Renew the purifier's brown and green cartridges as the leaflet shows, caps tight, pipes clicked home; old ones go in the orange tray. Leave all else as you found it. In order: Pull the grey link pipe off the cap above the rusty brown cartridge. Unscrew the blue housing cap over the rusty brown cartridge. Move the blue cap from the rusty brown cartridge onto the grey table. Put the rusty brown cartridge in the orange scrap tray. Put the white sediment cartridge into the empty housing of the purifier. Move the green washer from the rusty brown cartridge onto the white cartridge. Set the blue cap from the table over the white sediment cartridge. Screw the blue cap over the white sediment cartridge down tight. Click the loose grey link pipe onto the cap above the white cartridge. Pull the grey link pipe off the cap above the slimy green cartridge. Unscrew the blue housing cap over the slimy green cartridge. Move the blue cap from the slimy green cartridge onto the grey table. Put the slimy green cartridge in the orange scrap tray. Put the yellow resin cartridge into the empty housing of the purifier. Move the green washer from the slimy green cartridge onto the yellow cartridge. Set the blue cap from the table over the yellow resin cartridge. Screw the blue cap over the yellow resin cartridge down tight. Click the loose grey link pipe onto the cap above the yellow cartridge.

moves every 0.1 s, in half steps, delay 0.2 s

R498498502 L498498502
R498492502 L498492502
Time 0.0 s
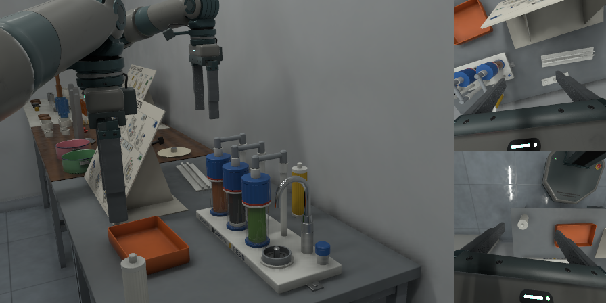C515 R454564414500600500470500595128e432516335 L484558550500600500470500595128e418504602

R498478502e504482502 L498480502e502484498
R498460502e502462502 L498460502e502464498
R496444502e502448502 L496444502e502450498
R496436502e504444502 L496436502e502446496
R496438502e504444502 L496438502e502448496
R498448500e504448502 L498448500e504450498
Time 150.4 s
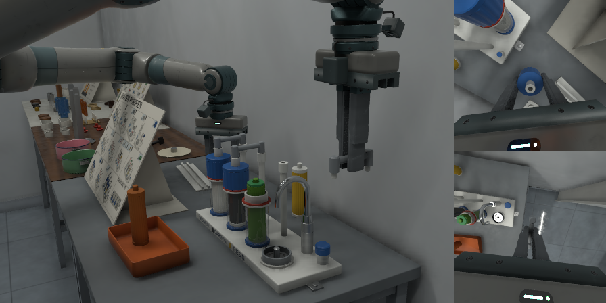C515 R544556420500600500543500410009e474480371 L493605549500600500406500534057e423528595

L498542500502500498500
L498532500
hold
L500506498
hold
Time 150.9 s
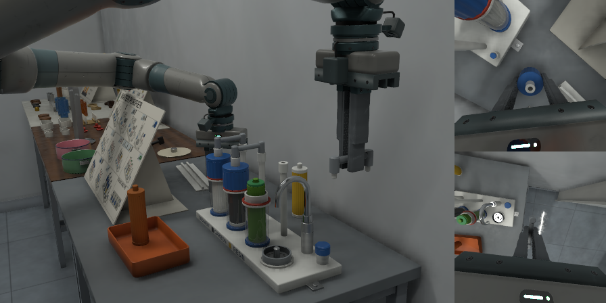C515 R544556420500600500543500410009e474480371 L493613549500600500406500534057e423532595

hold
hold
L498500498500500500513
hold
hold
hold
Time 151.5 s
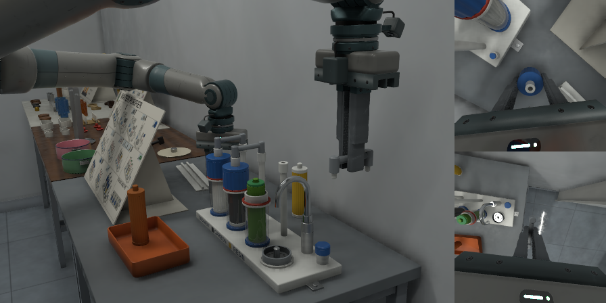C515 R544556420500600500543500410009e474480371 L493613549500600500406500534070e423532595

L498490498
L498482498
L500466498
L500446500
L500430500
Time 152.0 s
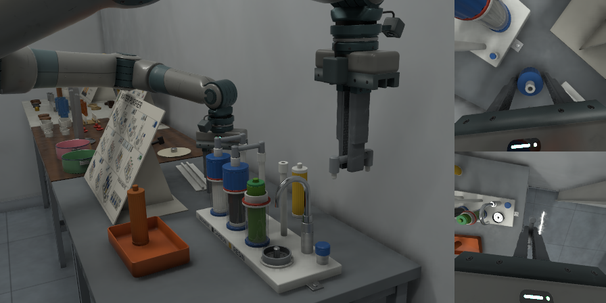C515 R544556420500600500543500410009e474480371 L493612549500600501406500534070e423531595

L498420500e506462500
L500410496e506456500
L501400490
L510394475500502500500
L521388459500506500500
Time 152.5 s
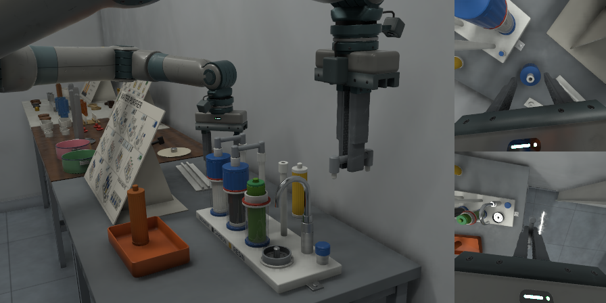C515 R544556420500600500543500410009e474480371 L494597549500600500406500534070e423523596

L532390440500510500496
L541398425500512500500
L547406413500512502500
L548416405500512502500e575450421
L550424397500512500496e577456413
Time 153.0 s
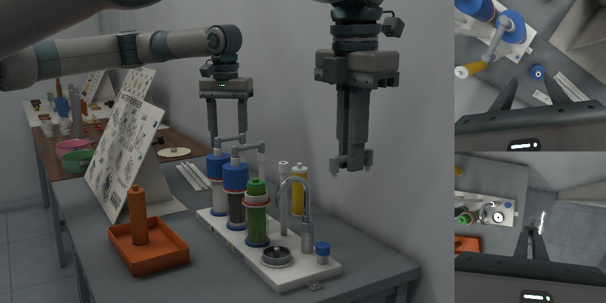C515 R544556420500600500543500410009e474480371 L500575538500600500408500539066e433514587

L545432391500514498500e571458411
L541442383500514498497
L532450378500516498500
L524464372500516500497
L514478367500518500500
